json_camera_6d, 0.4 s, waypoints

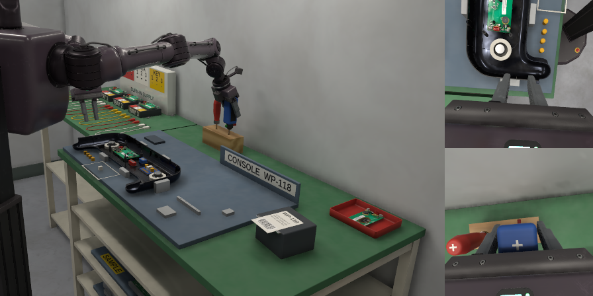R 40 -145 1868, 31 78 55, 58 30 -76, 62. L -513 -118 1822, 16 98 7, -80 17 -58, 30. Base. Camera 664, 4 -94 -34
{"right": {"position": [0.040, -0.145, 1.868], "rotation": [0.754, -0.553, 0.356, 0.579, 0.302, -0.757], "gripper": 0.062}, "left": {"position": [-0.513, -0.118, 1.822], "rotation": [0.582, -0.040, -0.812, -0.796, 0.175, -0.579], "gripper": 0.030}, "base": [0.000, 0.000, 0.000]}

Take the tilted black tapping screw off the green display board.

{"right": {"position": [0.001, -0.205, 1.819], "rotation": [0.704, -0.571, 0.422, 0.649, 0.278, -0.708], "gripper": 0.062}, "left": {"position": [-0.513, -0.118, 1.822], "rotation": [0.582, -0.040, -0.812, -0.796, 0.174, -0.579], "gripper": 0.030}, "base": [0.000, 0.000, 0.000]}
